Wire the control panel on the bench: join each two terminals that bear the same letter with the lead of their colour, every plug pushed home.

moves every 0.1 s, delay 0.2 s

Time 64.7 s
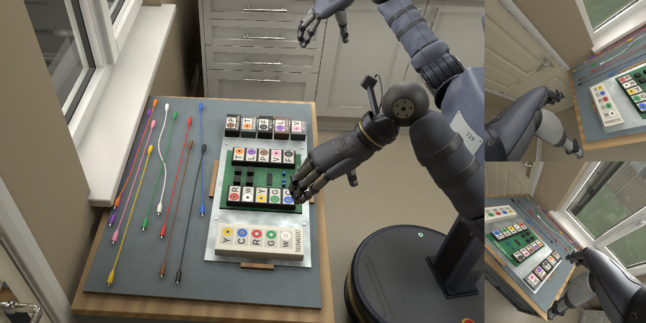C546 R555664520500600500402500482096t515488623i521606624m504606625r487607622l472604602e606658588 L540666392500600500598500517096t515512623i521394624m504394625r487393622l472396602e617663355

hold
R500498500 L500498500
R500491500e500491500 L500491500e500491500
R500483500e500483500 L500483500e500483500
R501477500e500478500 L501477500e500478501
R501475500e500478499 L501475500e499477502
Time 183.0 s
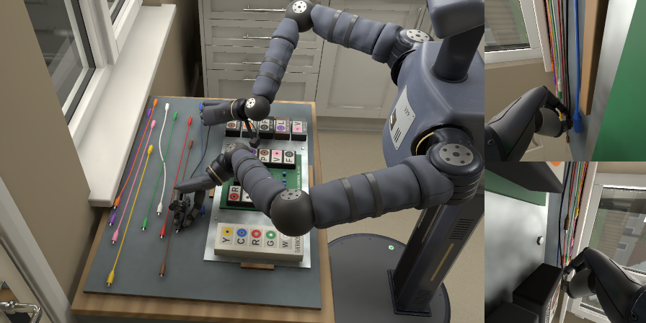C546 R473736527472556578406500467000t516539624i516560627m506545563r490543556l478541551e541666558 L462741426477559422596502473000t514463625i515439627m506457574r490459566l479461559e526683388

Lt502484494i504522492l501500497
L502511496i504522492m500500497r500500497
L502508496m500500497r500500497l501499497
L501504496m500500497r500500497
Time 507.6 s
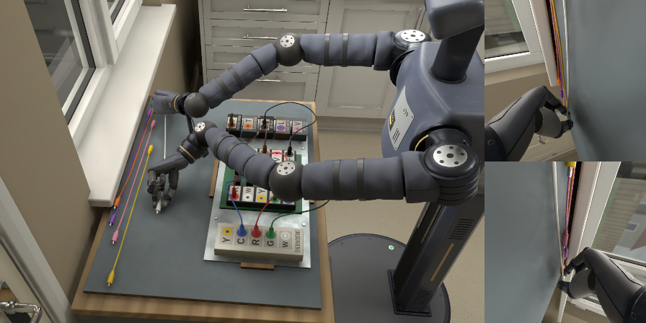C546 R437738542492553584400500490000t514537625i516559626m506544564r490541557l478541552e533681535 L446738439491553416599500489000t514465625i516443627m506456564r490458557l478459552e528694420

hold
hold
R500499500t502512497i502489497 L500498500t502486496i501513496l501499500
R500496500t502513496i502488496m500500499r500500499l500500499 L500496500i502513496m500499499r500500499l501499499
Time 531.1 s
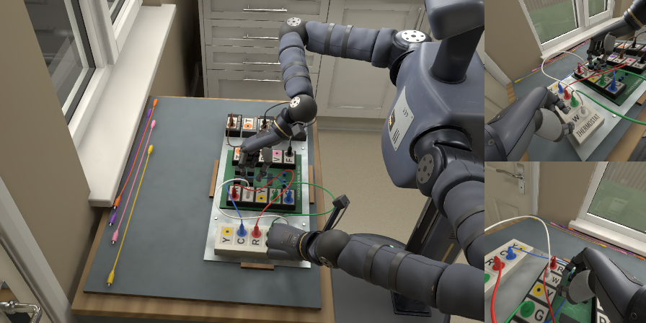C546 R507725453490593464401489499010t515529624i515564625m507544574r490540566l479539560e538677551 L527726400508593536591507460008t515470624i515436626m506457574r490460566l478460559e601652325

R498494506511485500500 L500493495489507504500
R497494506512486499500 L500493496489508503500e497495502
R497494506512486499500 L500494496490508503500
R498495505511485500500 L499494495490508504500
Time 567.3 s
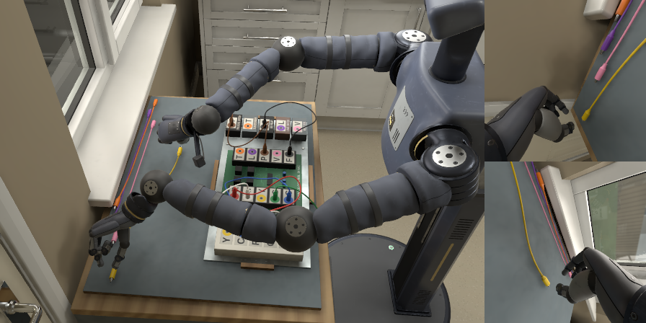C546 R452729489500579561400501499009t515530624i515564625m506544574r490540566l479539560e531674518 L425730388489578438599502485009t515470624i515436626m506457575r490460566l479461559e529693386

R503513499516501500500e505522474 L502512506484504503500
R502513499513501500500e507520478 L502513504487503502500
R502514499509500500500 L502514502491502501500
R501514500 L501514501
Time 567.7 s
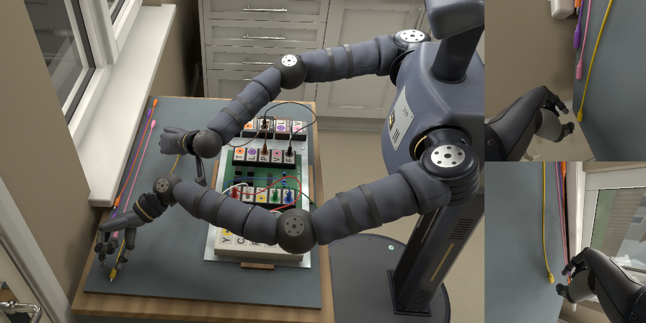C546 R453734489501562578400500501009t515530624i515564625m506544574r490540566l479539560e532682507 L425734390482560422597501478009t515470624i515436626m506457575r490460566l479461559e530698388

R500513501 L500513501499501500500
R500512501e502512496 L500512501
R500511500e503514496 L501511500
R501510500500500500500 L501510500
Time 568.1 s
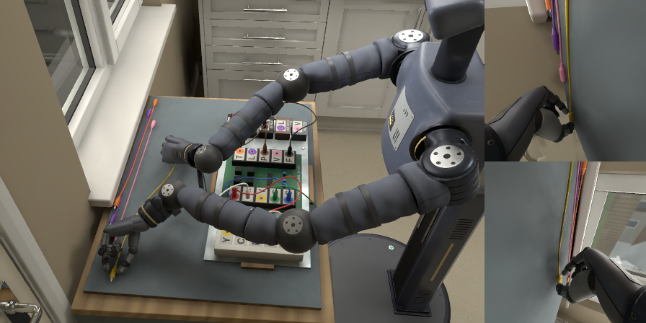C546 R453740490501556583400500501009t515530624i515564625m506544574r490540566l479539560e534688502 L425740391479553418597500475009t515470624i515436626m506457575r490460566l479461559e530701390

R500512500i500500501 L500512500
Rt501504500i500496500 Lt501496501i501507500
hold
Rt502505500i501494500 Lt501495500i501509499
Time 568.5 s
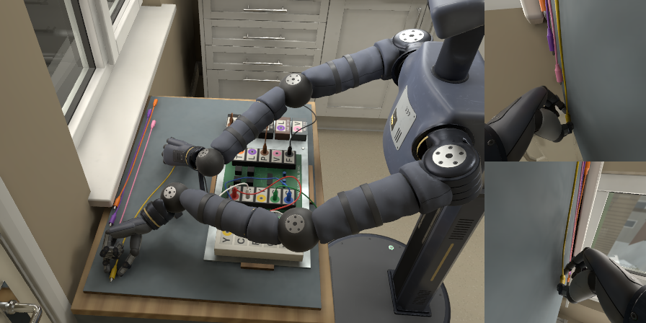C546 R454741489500555584400498501008t514531624i515565625m506544574r490540566l479539560e535691500 L426741391478552417597501475008t514469624i515435626m506457575r490460566l479461559e530701391

Rt502505500 L498512499t501493500i501511499
R499512501t501505500i501493500 Lt501493500i501510499
Rt501505500i501491499 Lt501494499i502511498
Rt501506500i501490499 Lt502494498i502511497m500500499
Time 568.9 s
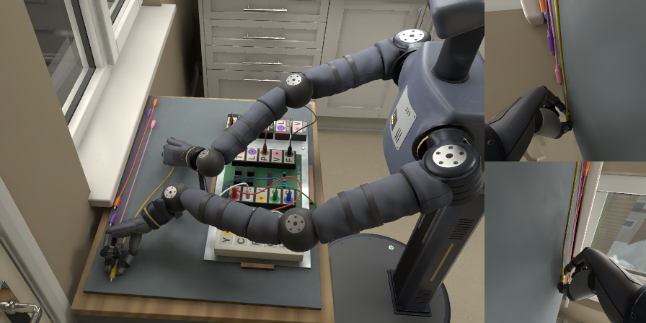C546 R454741489499555584400498501004t514534625i515564626m506544574r490540566l479539560e535691500 L426741391478552417597502475002t514465625i515438627m506457575r490460566l479461559e530702391

Rt501506500i502489499 Lt502489495i503516494m500500497r500499498l500499498
Rt501503499i501491498 Lt503485494i504521492r501500497l501500497
Rt502508496i502486495m500500499r500500498l500501499 Lt502486495m500500497l501500497
Rt502514494i503481493m500500497r500500497l501500497 Lm500500497r500500497l501500497
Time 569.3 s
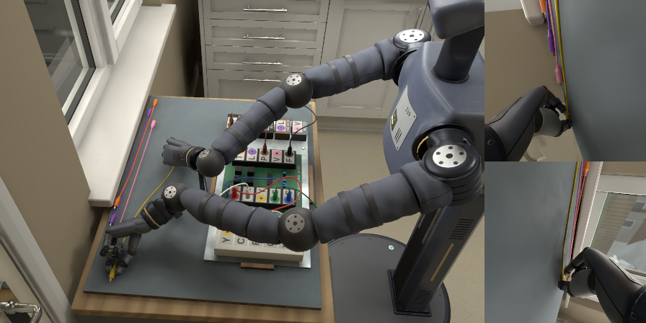C546 R454741489499555584400498500000t514538625i515561628m506544574r490540566l479539560e535692500 L425741391477552418597502475000t514462625i515440627m506457573r490460565l479461559e530702391

Rt503515494i504479492r500500497l501500497 Lm500500497r500500497
R500510501t502514495m500500497r500500497l501500497 L500509498m500500497r500500497l500500498
R500504501m500500497r500500497l501500497 L500504498m500500497r500500497l500500498
R500499501m500500497r500500497e499501507 L500498498
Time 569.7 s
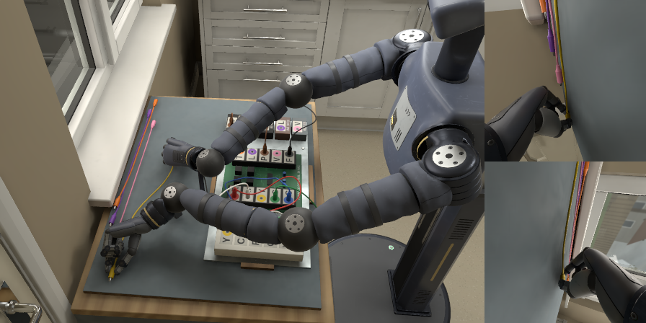C546 R453741489499555584400497500000t514540624i515561627m506544572r490540564l479539557e535691500 L425741391477552417597502475000t515461624i515440627m506456570r490460561l479461555e530702391

R500493501m500500497r500500497l500500498e499501507 L500493499m500500497r500499498l500499498
R501491501 L501491499e498493496
R501493500t502513496i502484495m500500497r500501497l500501498 Lt502489496i501514495m500500497r499499498
Rt502508498i501488497m500500497 Lt502493498i500510497m500499498r499499499l500499499
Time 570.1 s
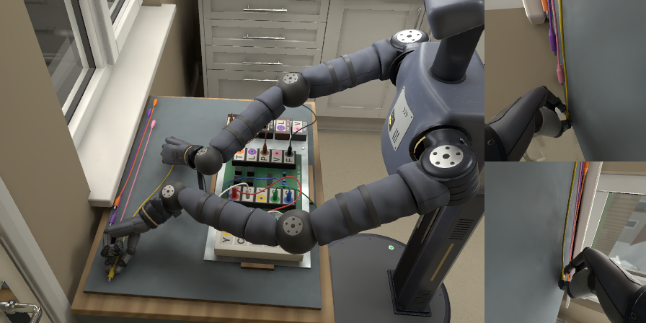C546 R453740489501556583400500501000t514539624i516560627m506544568r491540560l479539554e535692502 L425740391479553418597500475000t514463624i517442627m506456566r491460558l479460553e530701390

Rt502507498i501490497l500501499 Lt502491497m500499499r499498500l500499500
Rt502510497m500501499r499502500l500501500 Li501509497m500500501
Ri501491497
hold
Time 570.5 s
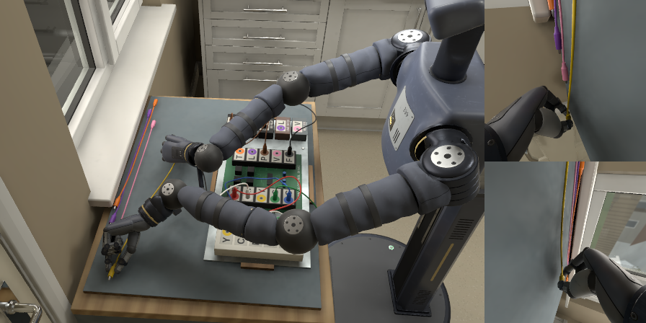C546 R453738489501556583400500501000t514537625i516559627m506544565r491541557l479540552e534691503 L425738390479553418597500475000t514464625i516442626m506455563r490458557l478459552e530699389

R500499500t502512496i501490497 L500498501t503489497i502511497
R500495499499500500500t502513495i501488496r500501499l500500499 L500494501501500500500t502488496i502512496m500499499
R500488498497500500500m500500499l500501499 L501488502503500499500i502513496r500500499
R502479496494500501500t502513496i502488496r500501498 L503479503506500499500t502487496l500500499
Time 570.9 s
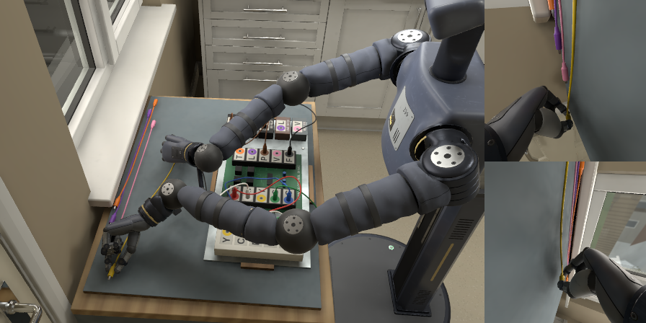C546 R453738489501556583400500501000t515537625i516559627m506545564r490542558l479541553e534691503 L425738391479553418597500475000t514464625i516442626m506456565r490457557l478459552e530699389

R503471494490501501500 L505471505509500498500m500500499
R506467493487501500500 L508466505512499497500
R509465492484501500500 L510465505515499496500
R511465492483501501500 L511466505517500495500
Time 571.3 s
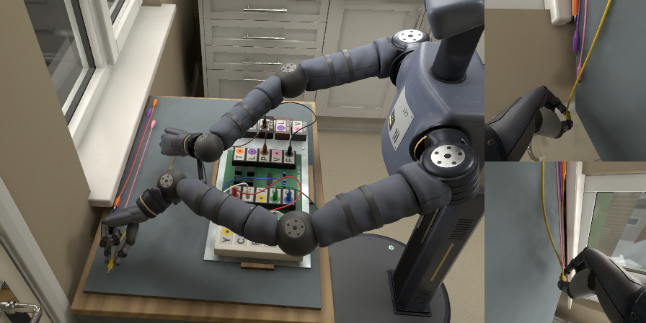C546 R454730487501563578400500501000t515538625i515559626m506545564r490543556l478542551e533686508 L426730392480560423597500475000t514464625i516442626m506455563r490458557l478459551e530696385

R511466491482501501500t502515495i502485496m500500499 L512465504518500495500
R512467491481501500500t503517494i503483495e499487522 L514466504518500496500r500499499l500499500e501486485
R514469491481501500500t502515495i502485495l500500499 L515469504518499496500t503486496e503487485
R518473490482501501500t502513495i502486495 L518474503518499495500
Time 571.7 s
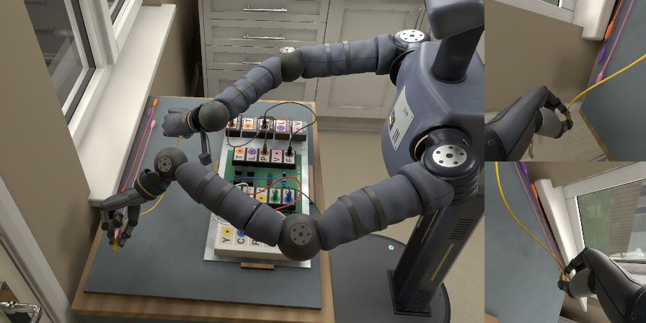C546 R458715483500581559400499502000t515538625i515560627m506545563r490543556l478542551e531681518 L431715395485578440597500476000t514464625i516442626m506455563r490458557l478459551e530691379

R521479489482501501500t502512496i502487496 L521479503519500495500t503487496
R524484488481501500500t502515495i503485495 L524483502519500495500i502514495
R525486487481500500500t502517494i503483494e503504519 L526486502518500495500t503484494i503516494
R526488487482500500500t502515495i502485495e504497523 L527487502518499495500t502482493i503518493
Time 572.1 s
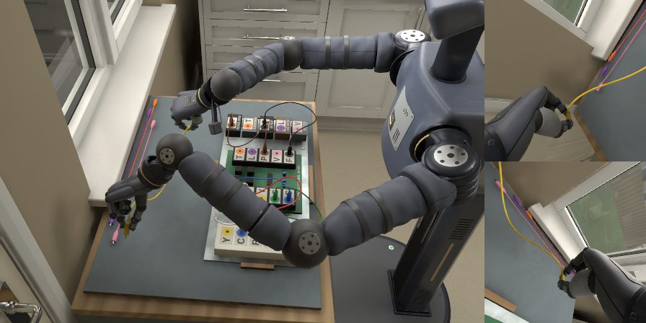C546 R466704477499594534400498504000t515538625i515559627m506545563r490543556l478542551e532678527 L439704398491593464597500476000t515464625i516442627m506455563r490457556l478458551e532687372

R527488488482501500500t502517494i502483494e504492523 L527488502518499495500t502480492i503519492
R528490487481501500500t502519493i503481493e505501521 L528490502518500495500t503478491i504522491
R529493485481501500500t503521491i504479492 L529493502518500495500t504476490i505523490
R530500483481501500500t503523490i504477491 L531499504518500495500t504477491
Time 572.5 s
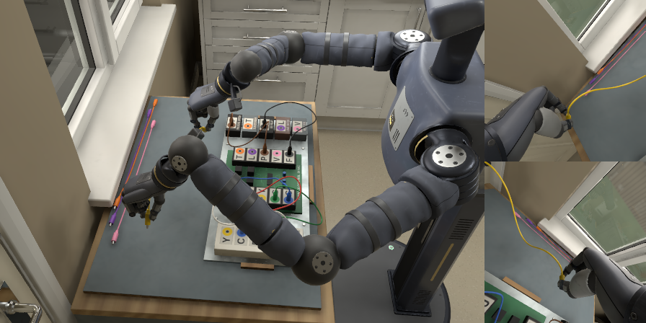C546 R477699471499600507400499505000t515538625i515559627m506545563r490543556l478542550e533678536 L451699400497599490597500477000t514463624i516443626m506455563r490457556l478458551e537690364

R532506481481501501500t503521492i503479492 L534505505518500495500
R534510480482500501500t503522491i502476491 L536510506518499495500
R535512479482500500500t503515494i502483494 L536512507519499495500
R534513479482501500500t502512496i501487496 L535514508518500495500
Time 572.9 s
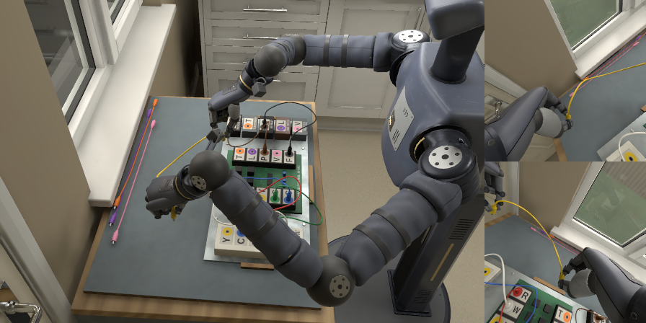C546 R490698462497598478400499506000t515539624i516560627m506545563r490543556l478542550e536686542 L465698402504598517597500477000t515463624i516443626m506455563r490457556l478458551e544697357

R531515479483501500500e511529503 L533515508516500496500
R526519481487500500500t503512496 L528518508512500497500
R520522485492500500500 L522522508508500497500t503480493i504520492
R513525488496500500500e511527494 L516526508505500498500t503482494i503518493
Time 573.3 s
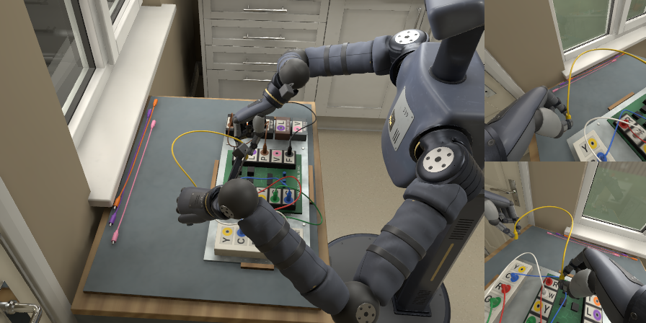C546 R505703452496588453400500508000t515538624i516560627m506545563r490543556l478542550e540700544 L481703407509590542597500478000t515463624i516443626m506455563r490457556l478458551e557707349

R509528489 L511528509t502488496i502512496m500500499
R507528490 L509528509500501500500
R506525491 L509525508
R504519494 L507519506
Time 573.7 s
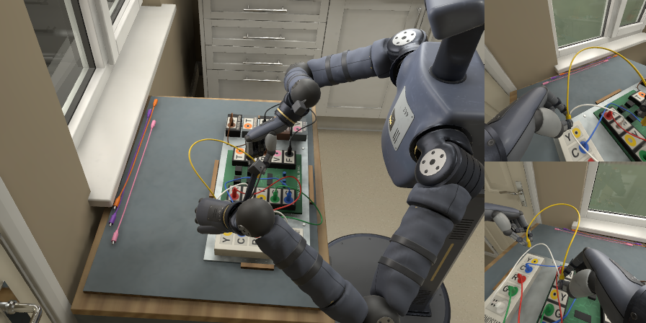C546 R512714446496584446400500508000t516538625i515560627m506545563r490543556l478542550e545710542 L488714410511586550598500478000t514464625i516442626m506455563r490457556l478458551e566715347

R503513496 L504513503
L502506502
R501502499
hold
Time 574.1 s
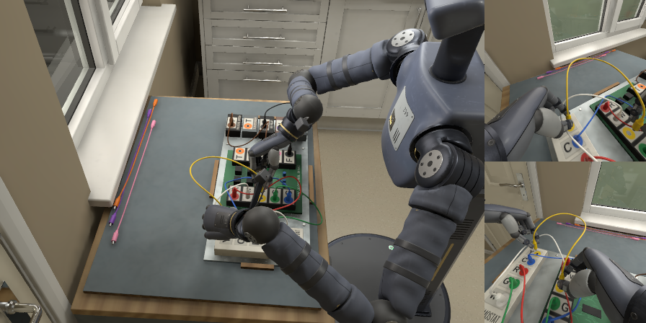C546 R514723443496584447400500508000t516538625i515560627m506545563r490543556l478542550e547715541 L491722413512586549597500477000t514464625i516442626m507455562r490457556l478458551e571718347

hold
hold
Rt501513495i502488496
hold
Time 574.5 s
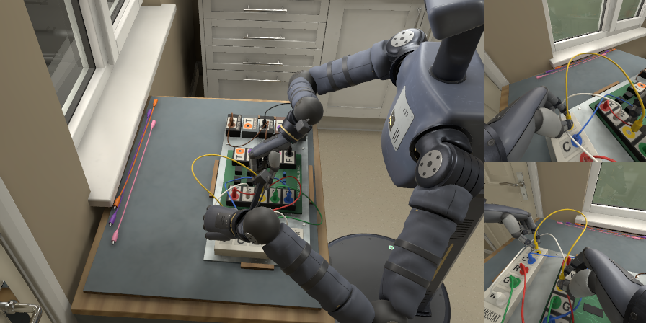C546 R514723443496584447400500508000t516538625i515560627m506545563r490543556l478542550e548716541 L492723413512586549597500477000t514464625i516442626m507455562r490457556l478458551e571718347

Le501490492
Le502478482
Le502471479
Le502469481
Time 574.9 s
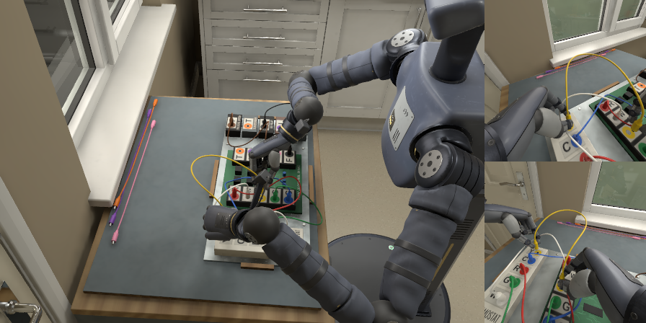C546 R514723443496584447400500508000t515539624i515560627m506545563r490543556l478542550e548716541 L492723413512586549597500477000t514464625i516442626m507455562r490457556l478458551e571717346

Le502469483
R500500501 Le501472486
Le500473488
Le500474490
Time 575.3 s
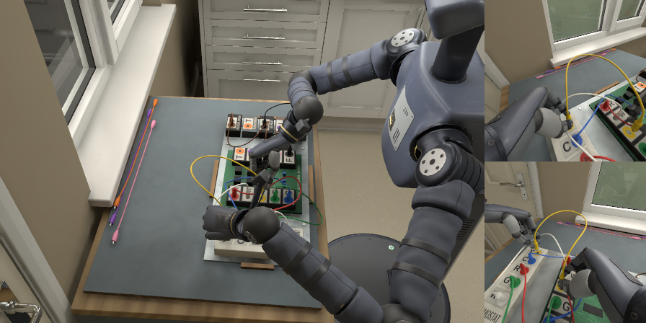C546 R514723443496584447400500507000t515539624i515560627m506545563r490543556l478542550e548716541 L492723413512586549597500477000t514464625i516442626m507455562r490457556l478458551e572704338

Le500476492
Le499478494
Le499479495
Le499480496
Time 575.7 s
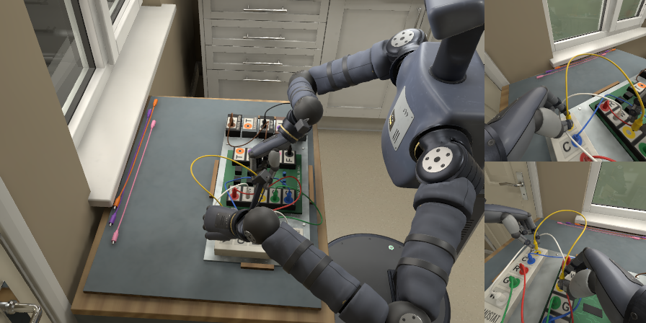C546 R514723443496584447400500508000t515539624i515560627m506545563r490543556l478542550e548716541 L492723413512586549597500477000t514464625i516442626m507455562r490457556l478458551e572693333

Le499482497
Le498482498
L500500500e499484498
Le500485498
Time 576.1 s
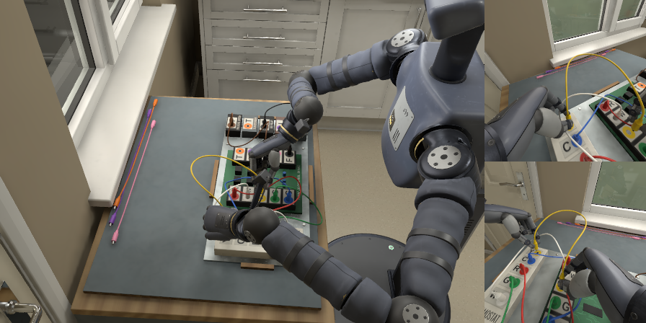C546 R514723443496584447400500508000t515539624i515560627m506545563r490543556l478542550e548716541 L492723413512586549597500477000t514464625i516442626m507455562r490457556l478458551e571684331

hold
Rt500512496i502487496
hold
hold
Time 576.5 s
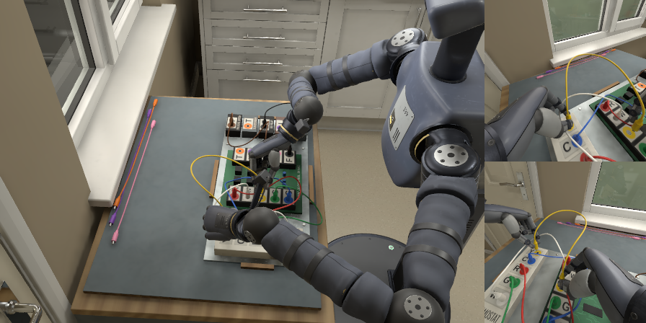C546 R514723443496584447400500507000t515539624i515560627m506545563r490543556l478542550e548715541 L492723413512586549597500477000t514464625i516442626m507455562r490457556l478458551e571678331

R501502500500500504500 L500502499500499502500
R502505499501500508500 L501505499501499505500
R503507499501500509500 L502507499501500506500
R503507499501500508500 L502507499501500505500
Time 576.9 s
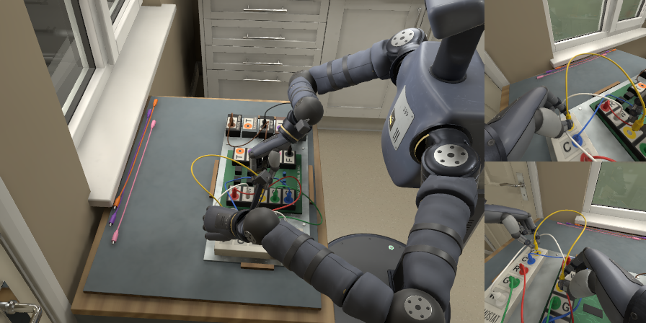C546 R514723443494584447400498507000t514539624i515560627m506545563r490543556l478542550e548716541 L491723413511586549597501477000t514464625i516442626m507455562r490457556l478458551e571678331

R501507500 L501506500
R500506500 L500506500
R500505500 L500505500
R500504500 L500504500
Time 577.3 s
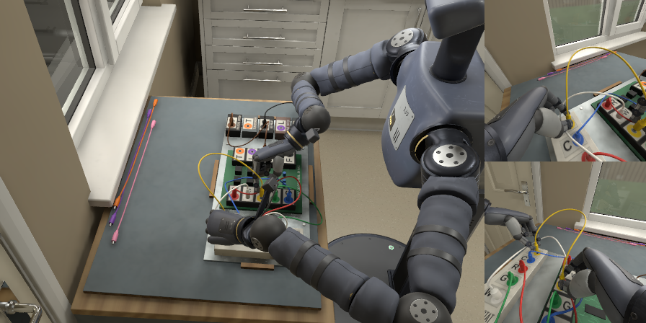C546 R514726442485584448401487507000t514539624i515560627m506545563r490543556l478542550e550718542 L492726413505586551597508478000t514464625i516442626m507455562r490457556l478458551e574679330

Li502515495
Rt502515495i503485495 Lt501485495i502517494
Rt502517494i503483494 Lt502483494i503519493
Rt502519492i503481493 Lt502481493i504521492
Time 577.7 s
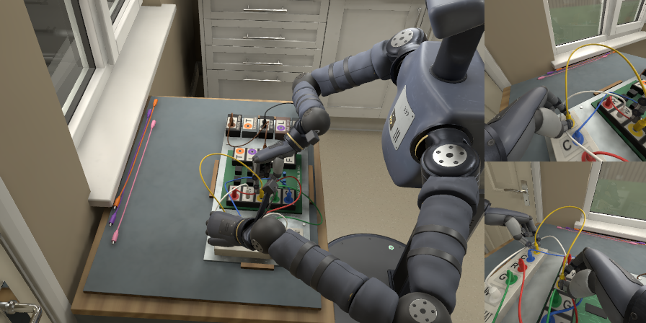C546 R514727442485584448401487507000t515539624i515560627m506545563r490543556l478542550e551719542 L492727413504586551597508478000t515464625i516442626m507455562r490457556l478458551e573679330

Rt502521491i503479492 Lt502479492i504523491m500500501
Rt502523490i504477491 Lt503477491i502524489
Rt502521492i504474489
Rt502517493i501476490
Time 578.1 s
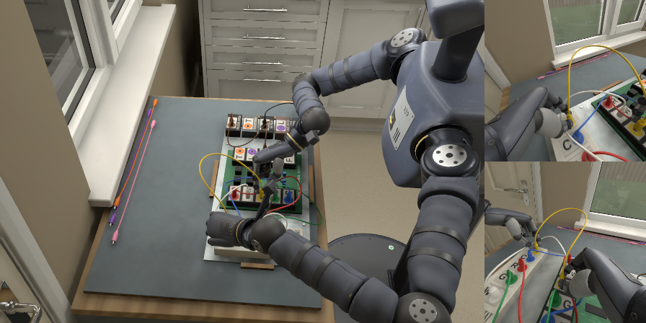C546 R514728442485584448401487507000t515540624i516560627m506545563r490543556l478542550e551719542 L492727413504586551597508478000t514464624i520444627m507455562r490457556l478458551e573680330

Rt503519493i498476490
Rt504520492i499474489
Ri504474489
Rt504522491
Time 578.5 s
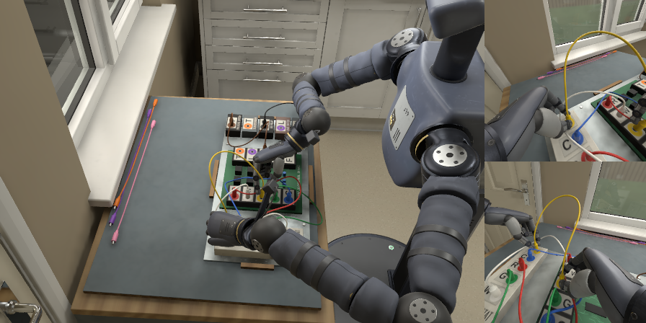C546 R515728443485584448401487507000t513539624i516559627m506545563r490543556l478542550e551719542 L492727413504586551597508478000t513464624i517444626m507455563r490457556l478458551e573680330

hold
hold
hold
hold
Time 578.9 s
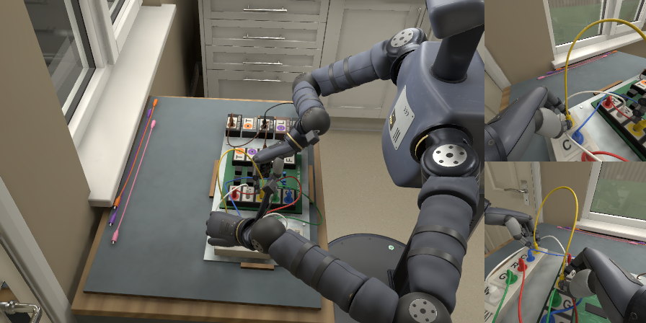C546 R514728442485584448401487507000t514538624i516558626m506545563r490543556l478542550e551719542 L492727413504586551597508478000t513464624i517444626m507455563r490457556l478458551e573680330

hold
hold
hold
hold
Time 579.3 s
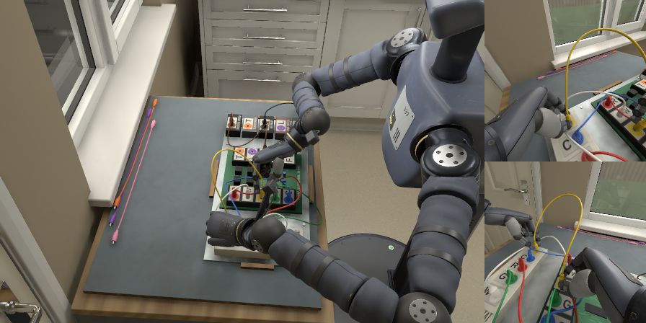C546 R514728442485584448401487507000t514538624i516558626m506545563r490543556l478542550e551719542 L492727413504586551597508478000t513464624i517444626m507455563r490457556l478458551e573680330

hold
R500503500 L500504500
R500505500 L500506499
R500507501 L500507499
R500508500e501501503 L500508499
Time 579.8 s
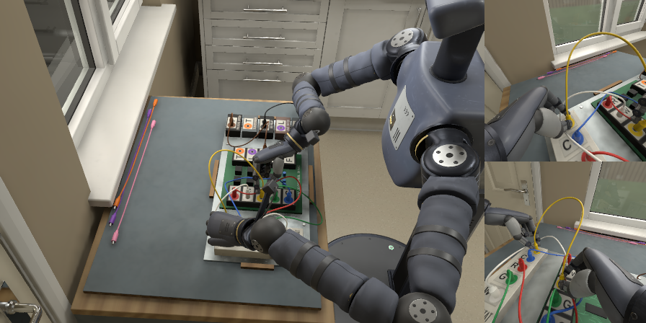C546 R514728442485584448401487507000t514538624i516558626m506545563r490543556l478542550e551719542 L492727413504586551597508478000t513464624i517444626m507455563r490457556l478458551e573680330

R500507500e500500502
L500508499
hold
hold
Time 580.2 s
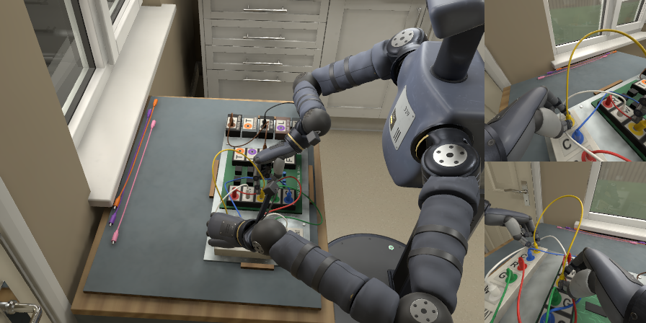C546 R515728443485584447401486507000t514538624i516559626m506545563r490543556l478542550e551719543 L492728413504586551597509478000t513464624i517444626m507455563r490457556l478458551e574680330

hold
R498506499 L500506500
R497505498t503520492i504477490 L499505501t503478492i503522491
R497506498 L499506501
R497506498 L499507500t504480492i503521491
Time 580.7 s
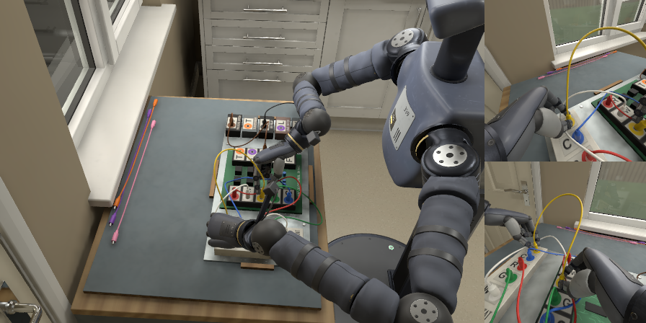C546 R515728443485584447401487507000t514538624i516558626m506545563r490543556l478542550e551719543 L492728412504586551597509478000t514464624i517443626m507455563r490457556l478458551e574680330

Rt501520492i500479491 Lt503480493
Rt501519493
R498506499 Lt503480493i504520492
R498506499
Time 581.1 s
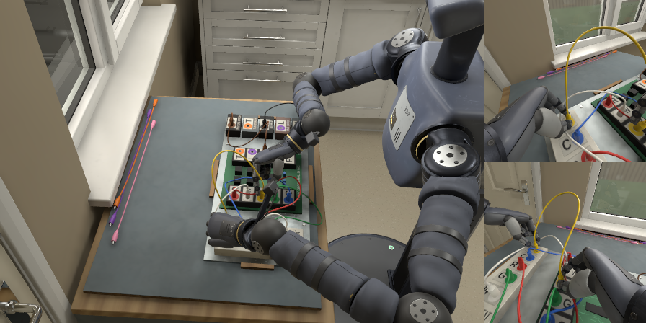C546 R514729442485584447401487507000t516538624i519558626m506545563r490543556l478542550e551719542 L492728413504586551597509478000t514464624i516443626m507455563r490457556l478458551e573680330

L500507500
hold
L499505501
hold
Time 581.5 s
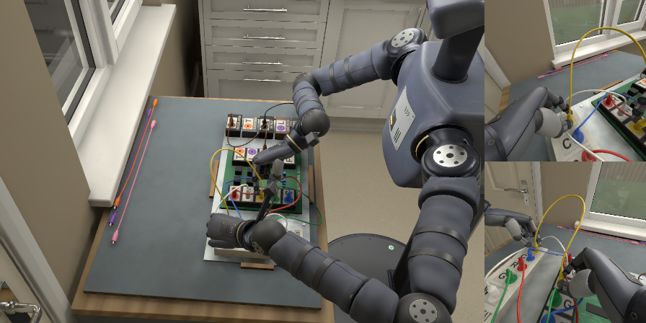C546 R514729442485584447401487507000t516538625i516558626m506545563r490543556l478542550e551719542 L492729412504586551597508478000t515463624i524444627m507455563r490457556l478458551e574680330

hold
hold
R499504499t501518493i503480492l500500501 L499502501t502482494i495518492
R499502499t501510496i502488495m500499503r500498502 L499500501t501490496i494512495m500501503r500502502l500501501
